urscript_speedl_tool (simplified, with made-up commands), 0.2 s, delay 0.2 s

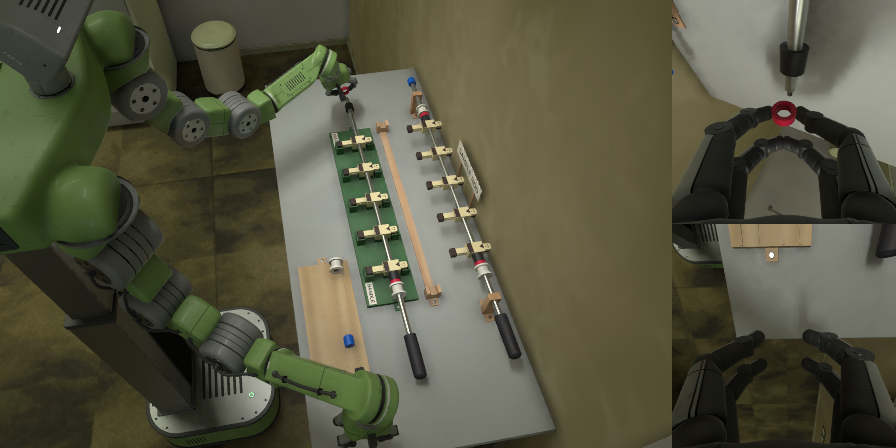R 47 1094 241, 0 100 2, 98 0 17, 41, tips 19 -29 146, 18 29 147, -18 29 146, -18 -29 146. L 10 1135 1346, 23 80 55, -91 38 -16, 19, tips 19 17 145, 18 -18 146, -18 -5 141, -18 4 141. Base. Camera 1231, -1 82 57, 100 1 0

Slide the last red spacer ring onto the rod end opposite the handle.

right: speedl(in_tool([0.002, 0.000, -0.001, 0.00, 0.00, 0.00]), a=5)
right: rq_move(171)
right: set_thumb([0.000, 0.000, 0.000])
right: set_index([0.000, 0.000, 0.000])
right: set_middle([0.000, 0.000, 0.000])
right: set_ring([0.000, 0.000, 0.000])
left: speedl(in_tool([0.010, 0.015, 0.037, 0.00, 0.00, 0.00]), a=5)
left: rq_move(245)
left: set_thumb([0.000, 0.000, 0.000])
left: set_index([0.000, 0.000, 0.000])
left: set_middle([0.000, 0.000, 0.000])
left: set_ring([0.000, 0.000, 0.000])
set_base([0.000, 0.000, 0.00])
